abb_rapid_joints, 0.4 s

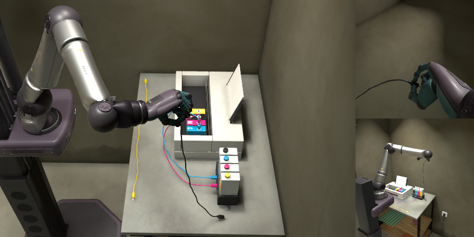R joints 6 28 -60 84 -77 -84 61, 570 -254 640, 71 2 -70, 59 53 61, 2, tips 19 34 107, 22 57 108, 7 46 62, -11 43 55, -23 42 51. Torso joints 844. Base. Camera 533 -1022 1448, 1 69 -73, 100 -1 0
MoveAbsJ [5.5,27.7,-60.0,84.0,-76.7,-84.4,61.2], vmax, fine, tool0;
g_MoveTo 2.1;
Set_thumb [18.6,34.2,106.5];
Set_index [21.6,56.7,107.9];
Set_middle [6.5,45.9,61.6];
Set_ring [-10.8,43.3,55.2];
Set_little [-22.8,41.7,50.6];
Set_torso [844.4];
Set_base [0.0,0.0,0.0];

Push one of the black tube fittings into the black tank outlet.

MoveAbsJ [5.6,27.9,-59.9,83.8,-76.6,-84.4,61.3], vmax, fine, tool0;
g_MoveTo 0.0;
Set_thumb [20.9,44.2,101.6];
Set_index [20.4,47.0,101.2];
Set_middle [6.5,44.9,62.6];
Set_ring [-10.8,44.3,54.2];
Set_little [-22.3,41.6,50.8];
Set_base [-30.2,9.0,0.0];
